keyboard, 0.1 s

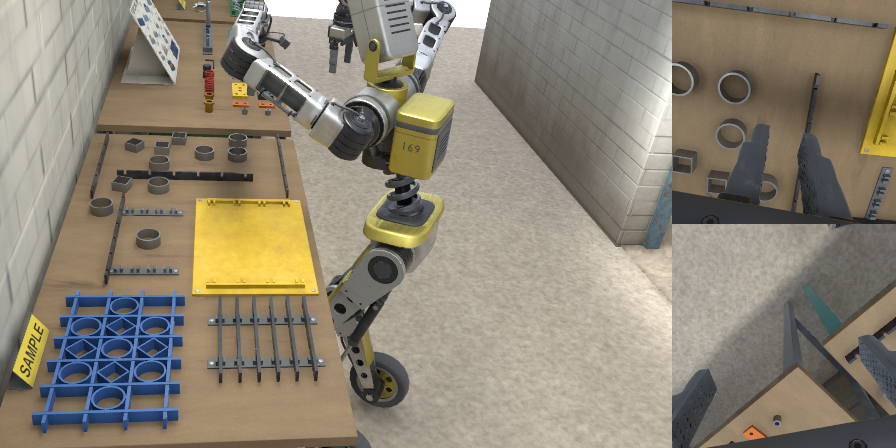R 83 712 2180, 0 100 0, -38 0 -92, 110. L -163 721 1916, 0 100 0, 3 0 -100, 24. Base. Camera 975, 5 51 86, 100 -10 0

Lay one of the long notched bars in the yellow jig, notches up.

L> d4 f7 w2 q4
